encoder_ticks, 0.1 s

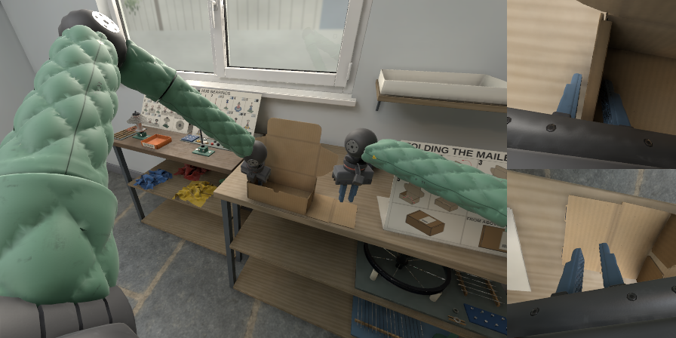R joints 83 12 -85 84 -98 92 37, 808 150 839, 2 -1 -100, -57 82 -2, 22. L joints -48 132 16 109 70 -42 70, 773 501 782, 37 22 -90, 15 -97 -18, 27. Torso joints 545. Base. Camera 135 56 1327, 69 50 -52, 58 -81 0
2997,2179,1078,3002,929,3099,2468,22,1500,3544,2233,3294,2850,1575,2846,27,545,0,0,2048

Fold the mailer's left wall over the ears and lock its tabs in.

3002,2190,1063,3004,934,3087,2194,7,1493,3540,2234,3295,2820,1579,2869,27,544,0,0,2048
